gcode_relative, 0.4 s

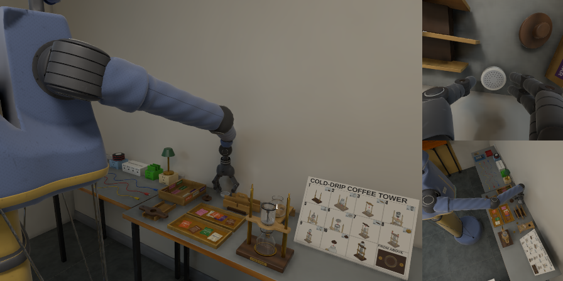R 959 48 39, 10 4 -99, -30 95 1, 68, tips 0 -46 177, 15 44 178, -15 44 178. Base. Camera -183 -968 735, 68 69 -25, 71 -70 2

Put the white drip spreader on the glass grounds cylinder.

G91 G1 X-0.4 Y0.1 Z-9.8 A0.0 B0.0 C0.0 S68.3
